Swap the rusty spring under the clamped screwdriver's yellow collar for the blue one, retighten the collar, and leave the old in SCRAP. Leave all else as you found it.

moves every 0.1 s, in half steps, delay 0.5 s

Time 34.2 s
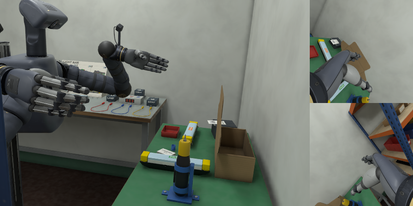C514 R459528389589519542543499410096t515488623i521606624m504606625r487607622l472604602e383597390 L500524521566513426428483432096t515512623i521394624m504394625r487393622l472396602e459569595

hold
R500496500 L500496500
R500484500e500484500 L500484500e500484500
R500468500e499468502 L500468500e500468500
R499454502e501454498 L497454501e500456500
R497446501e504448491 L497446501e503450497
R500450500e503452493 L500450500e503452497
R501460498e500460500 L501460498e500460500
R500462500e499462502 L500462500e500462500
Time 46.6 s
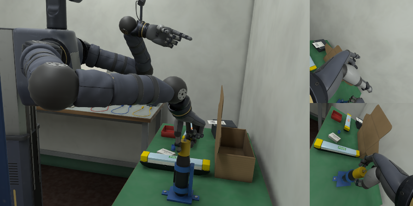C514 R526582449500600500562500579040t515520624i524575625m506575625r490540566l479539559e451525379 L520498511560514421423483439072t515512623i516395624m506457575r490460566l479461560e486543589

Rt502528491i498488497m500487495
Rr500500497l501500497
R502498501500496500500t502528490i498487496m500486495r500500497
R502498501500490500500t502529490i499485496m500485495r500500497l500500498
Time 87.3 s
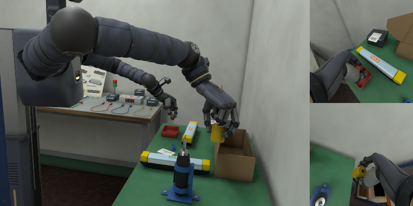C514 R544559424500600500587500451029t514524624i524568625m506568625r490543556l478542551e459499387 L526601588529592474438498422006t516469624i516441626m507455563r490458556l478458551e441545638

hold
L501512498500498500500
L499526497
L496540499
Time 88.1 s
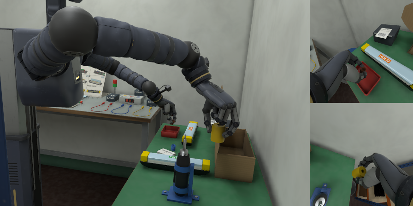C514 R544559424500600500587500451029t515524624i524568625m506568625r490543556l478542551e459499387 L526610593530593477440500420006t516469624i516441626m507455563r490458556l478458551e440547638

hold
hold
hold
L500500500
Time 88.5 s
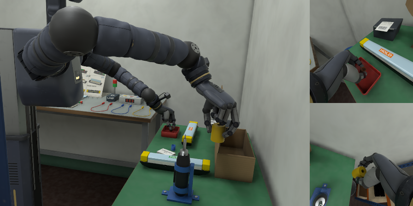C514 R544560424500600500587500451029t515524624i524568625m506568625r490543556l478542551e459499387 L526618593530593477440500420006t516469624i516441626m507455563r490458556l478458551e440549637

Lt501494498i501506498
Lt501500500i500501500
Lt500502500i500499500
Lt500503500i500497500
L500494500t500503500i500496500
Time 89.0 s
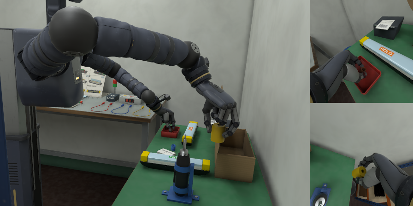C514 R544559424500600500587500451029t515524624i524568625m506568625r490543556l478542551e459499387 L526619593530593477441500419006t515469624i516441626m507455563r490457556l478458551e441550636

L500482500t500507500i499491500m500500502r500501502l500501501
L500460500t500507500i499490500m500503504r500500504l501503503
L499436497500502500500m500501508r500501504l501502505
L494432476493508495500m500501507r500503504
L488444444484520487500m500500506r500503504l500500502
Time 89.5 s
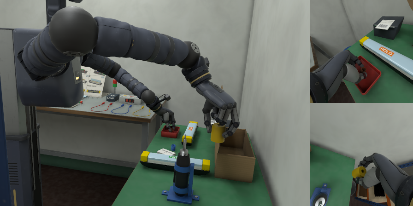C514 R544559424500600500587500451029t515524624i524568625m506568625r490543556l478542551e459499387 L526619593530593477441500419010t515472625i516438626m507455563r490457556l478458551e441550636

L481466416476528480500m500500504r500501505l500500502
L478486401471532476500e483504504
L477502394469534475500r500500502l500500502
L479508393470536473500r500500501
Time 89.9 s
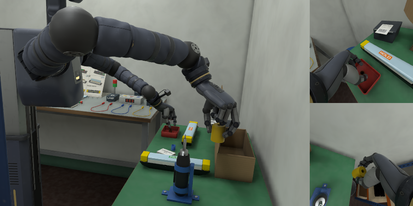C514 R545559424500600500587500451029t515524624i524568625m506568625r490543556l478542551e459499387 L526609592531592477440500420021t515478625i515428626m507457568r490458560l479461555e439546638

L484522404473532477500l501500502
L490540421479524483500
L498548445487514489500
L501540470
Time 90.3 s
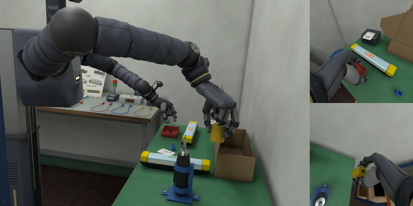C514 R544559424500600500587500451029t515524624i524568625m506568625r490543556l478542551e459499387 L523603576536583457427497432022t515479625i515427626m507457573r490460565l478461557e436546640

L502524490498502499500e505514491
L501510498e505500498
hold
hold
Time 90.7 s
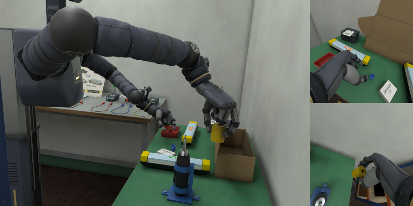C514 R544559424500600500587500451029t515524624i524568625m506568625r490543556l478542551e459499387 L519608553536565433412499452022t515479625i515427626m507457574r490460566l479461559e435558635

hold
L502506494t500496499i500505499
L506512490t501492498i501509498m500500499r500500498l500500499
L511520483t500497499i500503499m500500501r500499500l500500501
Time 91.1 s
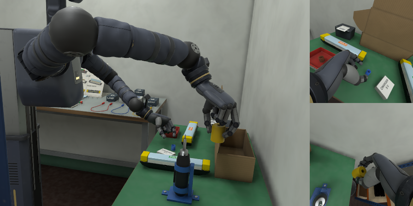C514 R545559424500600500587500451029t515524624i524568625m506568625r490543556l478542551e459499387 L520613550536564432411500453022t515479625i515427626m507457574r490460566l479461559e436560634

L513526477t500495499i500505499m500500499r500500499l500500499
L515528473t499503501i499496501m500500501r500500501l500500501
L515528473
L512522479
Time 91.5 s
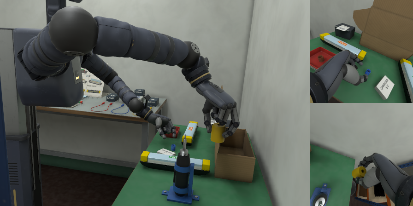C514 R544559424500600500587500451029t515524624i524568625m506568625r490543556l478542551e459499387 L520614549535564432412500453016t515476624i515432625m507457573r490460566l479461559e437561633

L508514486
L505506493
hold
hold
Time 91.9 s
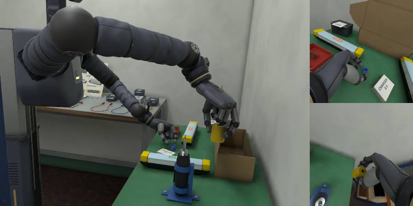C514 R544559424500600500587500451029t515524624i524568625m506568625r490543556l478542551e459499387 L524620544535564432411499453016t515475624i515431625m507457574r490460566l479461559e440567627

hold
L500500500503500499500t500495500i500505500
hold
L500500500501502498500i500505500
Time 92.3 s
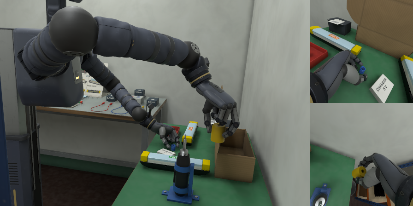C514 R544559424500600500587500451029t515524624i524568625m506568625r490543556l478542551e459499387 L525622542535564432412500453018t515476624i515430625m507457574r490460566l479461560e441569625

Lt500496500i500505500
Lt500497500i500505500
Lt500497500i500505500
Lt500497500i501506500
Lt500498500i500503499
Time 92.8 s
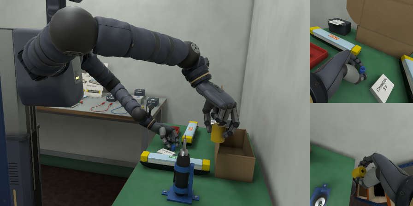C514 R544559424500600500587500451029t515524624i524568625m506568625r490543556l478542551e459499387 L525622542536565433411501454012t515472624i515434625m507457574r490460566l479461560e441569625

Lt501493498i501507497m500500498r500500498l500500498
Lt501488496i502511496m500500497r500500497l501500497
Lt501487496i502511496m500500497
Li502512496m500500497r500500497l501499497
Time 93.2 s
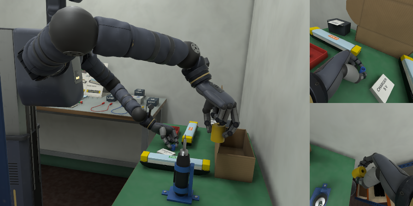C514 R544559424500600500587500451029t515524624i524568625m506568625r490543556l478542551e459499387 L525622542536564432411501454007t515470624i515439626m507457574r490460566l479461560e441569625

Lm500500497r500500497
Lm500500497l500500498
Lm500500497r500500497l500500498
hold
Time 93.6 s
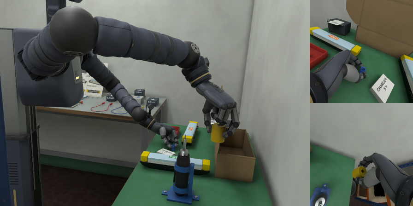C514 R545559424500600500587500451029t515524624i524568625m506568625r490543556l478542551e459499387 L525622542536565432411501454005t515468624i516440625m507457572r490460563l479461557e441569625

Lm500500497r500499497l500499498
L500496500
L500486500m500500497r500499498l500499498
L500470500e509482510
L500444496e515468517
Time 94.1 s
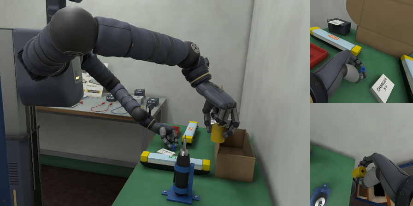C514 R544559424500600500587500451029t515524624i524568625m506568625r490543556l478542551e459499387 L525622542536565432411501454005t515468624i516440625m507456567r490460559l479460554e441569625

L500420489499504502500m500499499r499499499l500499499
L501402470499512502500
L502396445500518500500
L503406420500526500500t502488496r500498499e562464483
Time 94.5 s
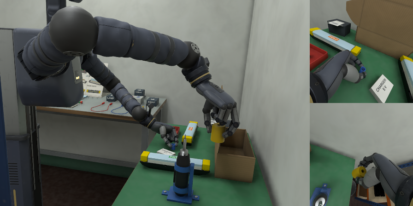C514 R545559424500600500587500451029t515524624i524568625m506568625r490543556l478542551e459499387 L525620542536565432411501454005t515468624i516440625m507456565r490459557l478459552e441569625

L505422399500534500500e574464469
L505432388500538500500e579466456
L505438386500538500500e580464448
L505440386500538500500e581458441
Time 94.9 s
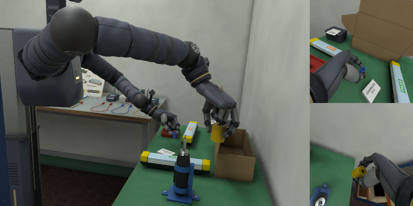C514 R544559424500600500587500451029t515524624i524568625m506568625r490543556l478542551e459499387 L525599535530564430408500461005t515468624i516440625m507456563r490458556l478458551e448559628

Rt505524493i497484495 L504440386500540500500e579446434
L504440386500540500500
L505440386500538500500
L503446387500534500500
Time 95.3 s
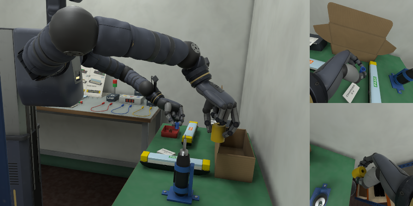C514 R545559424500600500587500451029t515524624i524568625m506568625r490543556l478542551e459499387 L525585515513565425402500483005t515468624i516440625m507455563r490457556l478458551e460554622

Rt502525493m501491496 L502456389500528500500e551442406
L503470394500522500500
L503484398500516500500
Rt501525492i498485495m500492497 L499498408499510502500
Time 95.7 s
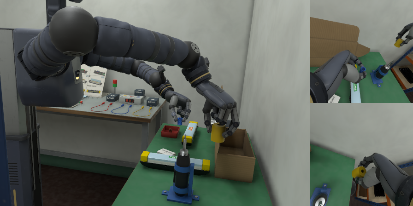C514 R545559424500600500587500451029t517524624i523569625m506567625r490543556l478542551e459499387 L526571487488565425401500516005t515468624i516440625m507455563r490457556l478458551e481539604

L499506420e512500425
L501506442
L501504464
L499502485
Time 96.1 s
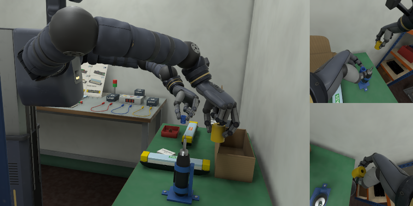C514 R544559424500600500587500451029t516524624i523568625m508567625r490543556l478542551e459499387 L526564464475565428406500533005t515468624i516440625m507455563r490457556l478458551e490530583

hold
hold
hold
L503508499
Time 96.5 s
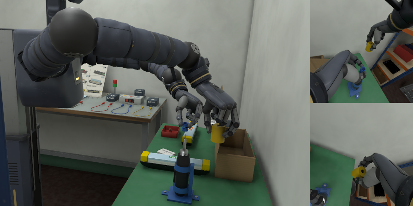C514 R545560424500600500587500451029t515524624i523568625m508568625r490543556l478542551e459500387 L526565451473565429406500535005t515468624i516440625m507455563r490457556l478458551e492530572

L503516499
L502524501
L501530503
L499532502
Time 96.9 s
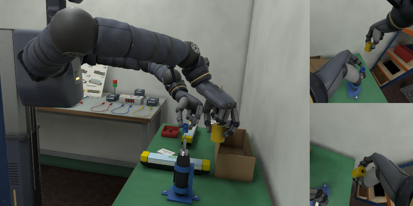C514 R545559424500600500587500451029t515524624i523568625m508568625r490543556l478542551e459500387 L526566450474565428406500535005t515468624i516440625m507455563r490457556l478458551e492531570

L498532499
L500532500
L500532500
L500528500
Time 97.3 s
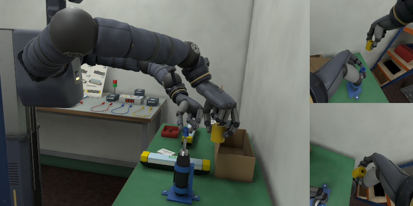C514 R545559424500600500587500451029t515524624i523568625m508568625r490543556l478542551e459500387 L526569450473564428406500534005t515468624i516440625m507455563r490457556l478458551e492533569

L500520500
L499512502
hold
hold
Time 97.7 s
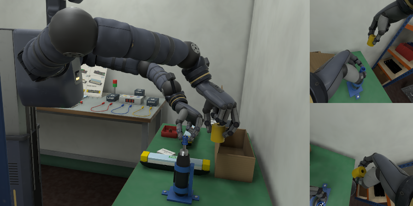C514 R544559424500600500587500451029t515524624i523568625m508568625r490543556l478542551e459500387 L526577450474565428406500534005t515468624i516440625m507455563r490457556l478458551e491539569

L500498500
hold
hold
Lt501494499i501506499
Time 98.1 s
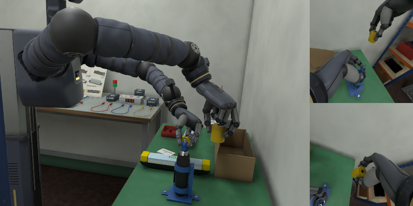C514 R544559424500600500587500451029t515524624i523568625m508568625r490543556l478542551e459500387 L526581450474565428406500535005t515468624i516440625m507455563r490457556l478458551e490541569

Lt499500500i500501500e501492498
Lt500502500i500499500
L501498503t500503500i500498500
L503494510t501503500i500496500
R499500502 L505484519t500508500i499491500m500500502r500501502l500501501
R491498512500496500500 L506470539t500509500i499489500m500501505r500504504l501503503
R482498525500490500500 L501462558498502499500m499500506r500501505l500501504
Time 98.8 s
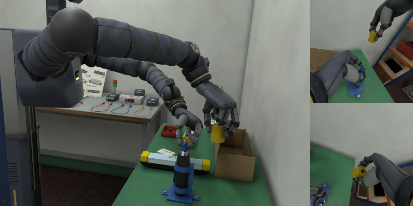C514 R545559424500600500587500451029t515524624i523568625m508568625r490543556l478542551e459499387 L526580450474564428406500534007t515469624i516439626m507455563r490457556l478458551e490540568

R465496546498480499500 L476474574496504500500m499500506r500501503l500501503e492480581
R451496567498470499500 L445494582495506502500m499500506r500500506l501501506e480500595
R442498578500464500500 L423510584494508504500m500501504
R438500581502462501500 L416520579492510503500m500500502r500501505
